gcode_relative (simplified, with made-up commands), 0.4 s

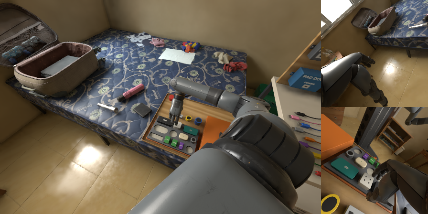R 400 -402 74, -1 0 -100, -48 88 0, 49, tips 16 14 124, 26 79 125, 6 80 125, -13 40 66. L 419 439 334, 0 0 -100, -100 0 0, 96, tips 17 13 122, 29 -106 123, 6 -107 125, -18 -107 121. Base. Head -38 50. Camera 111 -48 723, 51 -40 -76, -62 -79 0

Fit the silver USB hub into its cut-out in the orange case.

T1 G91 G1 X46.0 Y-47.3 Z-8.2 A0.0 B0.0 C0.0 S49.9
